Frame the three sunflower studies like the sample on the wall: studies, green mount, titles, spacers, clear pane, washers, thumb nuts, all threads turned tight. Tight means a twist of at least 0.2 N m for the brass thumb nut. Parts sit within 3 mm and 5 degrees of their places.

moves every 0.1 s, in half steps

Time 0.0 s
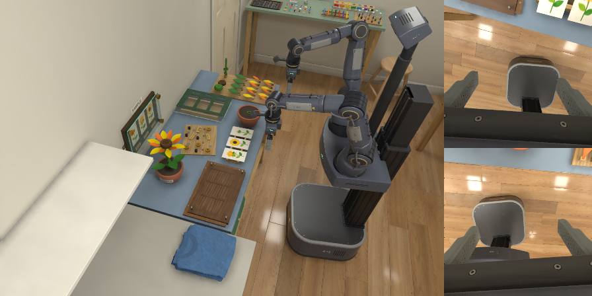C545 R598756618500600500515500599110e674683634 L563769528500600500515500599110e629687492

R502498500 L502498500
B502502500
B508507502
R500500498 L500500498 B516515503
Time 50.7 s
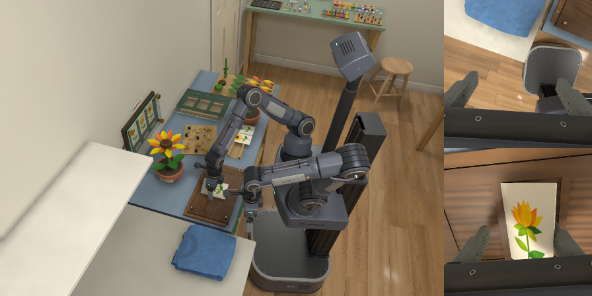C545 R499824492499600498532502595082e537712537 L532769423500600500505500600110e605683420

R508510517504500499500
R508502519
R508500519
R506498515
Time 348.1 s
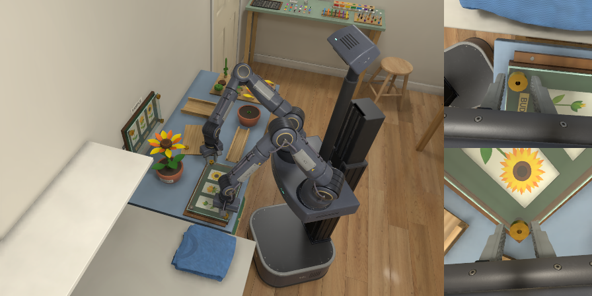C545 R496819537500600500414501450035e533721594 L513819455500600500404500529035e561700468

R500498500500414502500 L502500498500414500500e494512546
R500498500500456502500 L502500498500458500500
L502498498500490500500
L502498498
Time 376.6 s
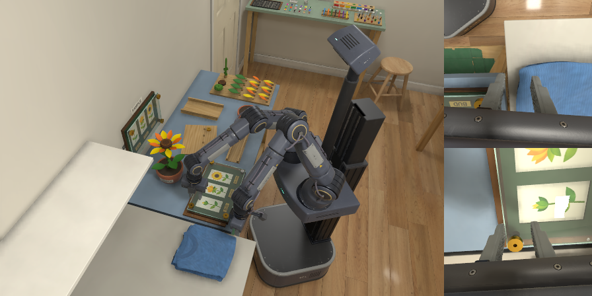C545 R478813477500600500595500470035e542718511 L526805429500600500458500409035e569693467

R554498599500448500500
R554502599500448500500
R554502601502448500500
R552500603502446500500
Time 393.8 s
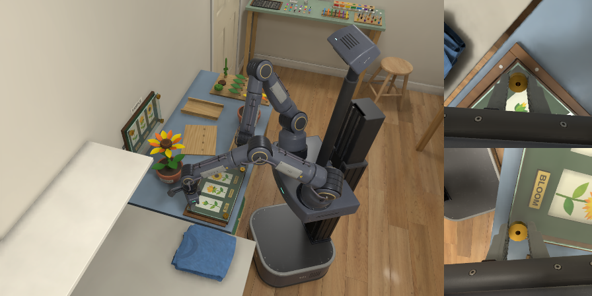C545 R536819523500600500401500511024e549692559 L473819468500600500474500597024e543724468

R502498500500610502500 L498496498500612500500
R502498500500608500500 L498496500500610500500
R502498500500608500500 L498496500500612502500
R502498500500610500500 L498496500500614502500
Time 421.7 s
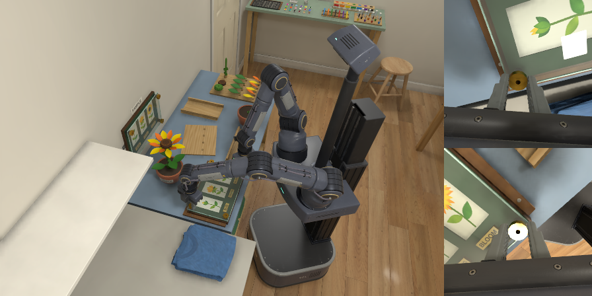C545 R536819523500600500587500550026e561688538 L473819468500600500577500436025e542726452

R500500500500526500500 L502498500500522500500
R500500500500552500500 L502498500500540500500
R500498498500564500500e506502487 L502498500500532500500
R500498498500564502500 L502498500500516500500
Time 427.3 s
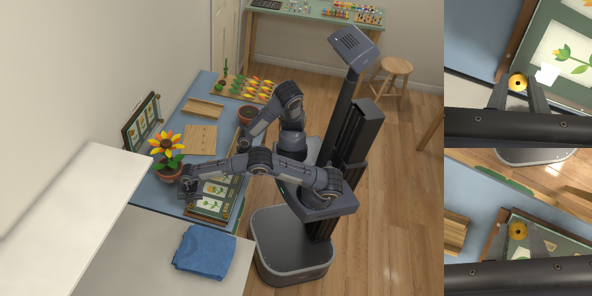C545 R536819523500600500515500401025e575693514 L473819468500600500600500495026e542725456

R500498500500542502500 L500498500500542502500
Re511514479
R502500502500504500500 L502498502500504500500
hold
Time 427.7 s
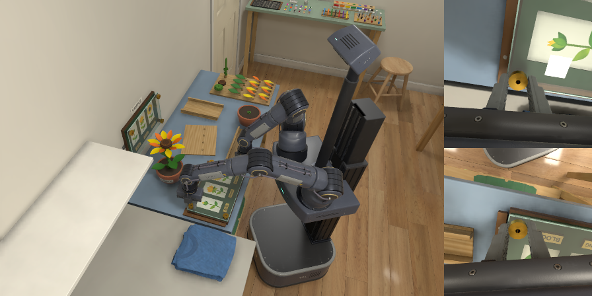C545 R536819523500600500497500400026e578696508 L473819468500600500597500477026e542725454

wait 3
L501498504
hold
hold
R502500502500500500510 L501498504500528500500
L501498504500554500500
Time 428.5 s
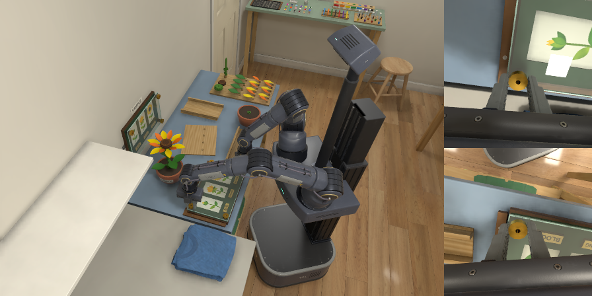C545 R536819523500600500497500400026e578696508 L473819468500600500597500475026e542725454

L500498502500566500500
L500498500500566500500
R500498500 L500498502500540502500
R500498500500494500500 L500498502502514502500
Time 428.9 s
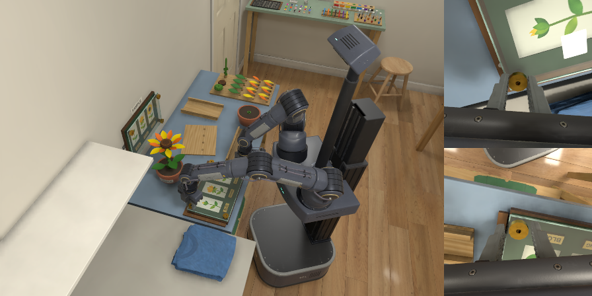C545 R536819523500600500497500400036e578696508 L473819468500600499575500434025e542726452

R502498500500458500500
R502500500500418500500 L500498502500500500500
R502500500500396500500
R500498500500392500500
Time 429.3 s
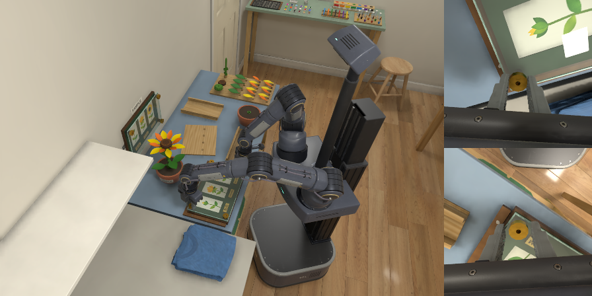C545 R536819523500600500544500410036e575693513 L473819468500600500574500433024e542726451

R500498502500390500500
R502498502500390500500
R502500500500390500500
R502500500500392500500
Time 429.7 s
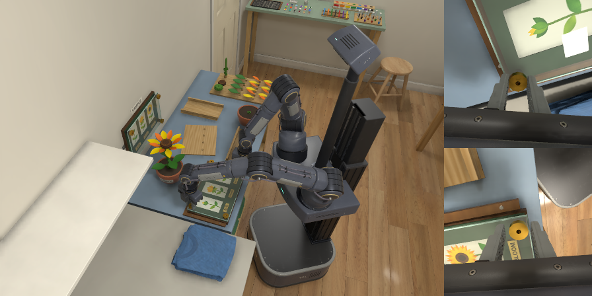C545 R536819523500600500595500468036e570690523 L473819468500600500574500433024e542726451

R500498500500390500500
R502498500500398500500
R502498500500436500500
R502500502500476500500
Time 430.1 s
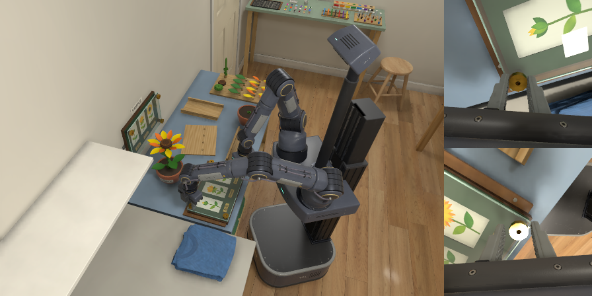C545 R536819523500600500594500534036e566688530 L473819468500600500574500433024e542726451

hold
hold
R502498500
hold
R502498500500500500464 L500498502502510502500
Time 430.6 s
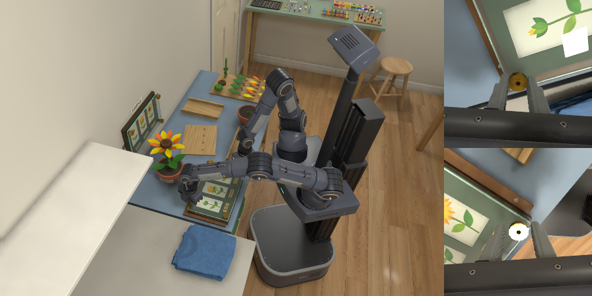C545 R536819523500600500594500535036e566688530 L473819468500600500574499433024e542726452

L500498502500532502500
L500498502500538500500
L500498502500526500500
hold
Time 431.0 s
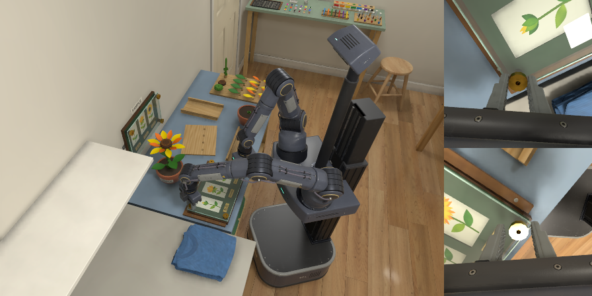C545 R536819523500600500594500535036e566688530 L473819468500600500560499420026e541726450

hold
R502500500500516500500 L500498502
R502500500500540500500
R500500500498560500500
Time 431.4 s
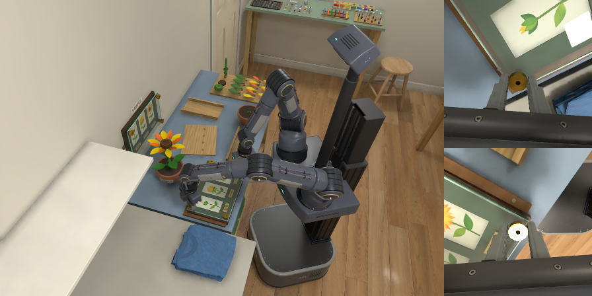C545 R536819523500600501596500528025e567688529 L473819468500600499560499420025e541726450

R500500500498566500500
R500500500500554502500
R500498500502528502500
hold
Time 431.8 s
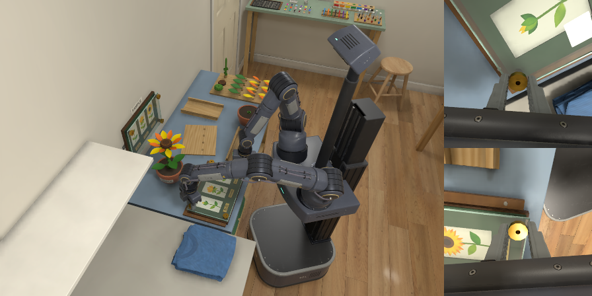C545 R536819523500600500599500488026e569689525 L473819468500600500559499420025e541727450

hold
R500498500498528500500 L500498502502536500500
R500498500498556500500 L500498502502568500500
R500498500500568502500 L500498502500554502500
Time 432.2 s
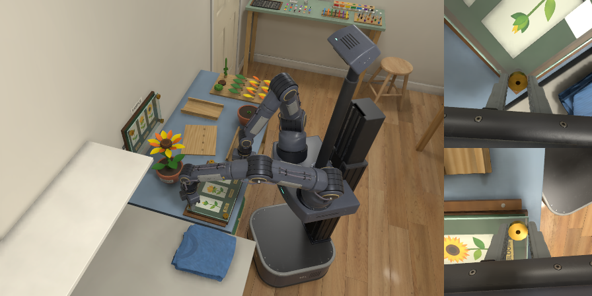C545 R536819523501600500595499469026e569690523 L473819468500600500539500408027e541727449

R500498502502564502500 L500498502500522502500
R500500502500540502500 L502498502
R500500502500516500500
hold
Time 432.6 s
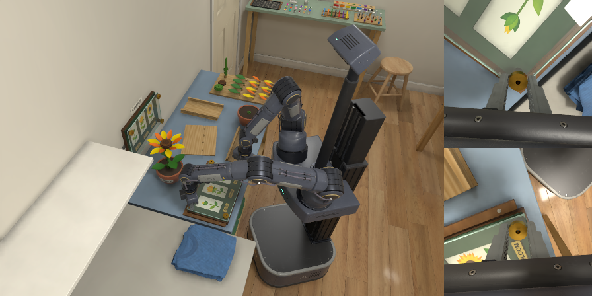C545 R536819523500600500582500443025e572691519 L473819468500600500530500405026e541727448

hold
L502498502500500500510
L502498502500500500509
hold
hold
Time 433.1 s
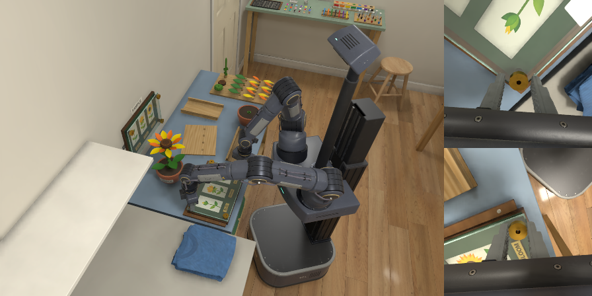C545 R536819523500600500581500442024e572691519 L473819469500600500530500405036e541727448

L502498500500494500500
L502500500500458500500
L502500500500416500500
L502498500500396500500
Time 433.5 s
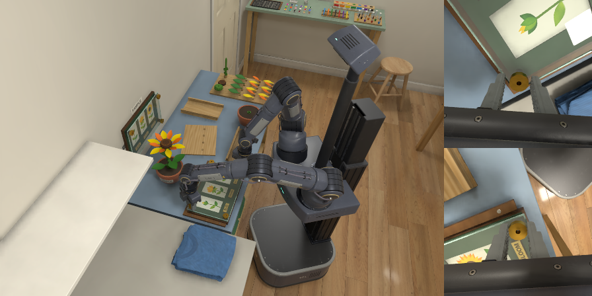C545 R536819523501600500581500442024e572691519 L473819469500600500564500423035e541727450

L502498500500392500500
L502498500500390500500
L500498500500390500500
L500498500500390502500e500494530
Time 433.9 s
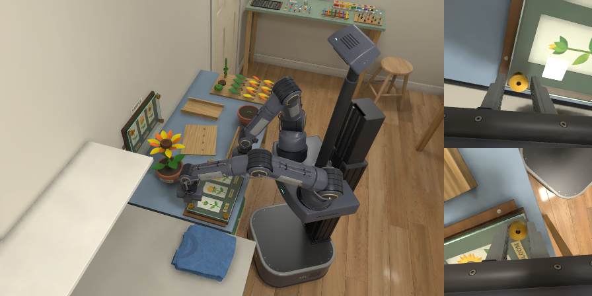C545 R536819523501600500581500442024e572691519 L473819469500600500600500492035e542725454

L502498500500392502500
L502498502500394500500
L502498500500400500500
L502500500500436500500
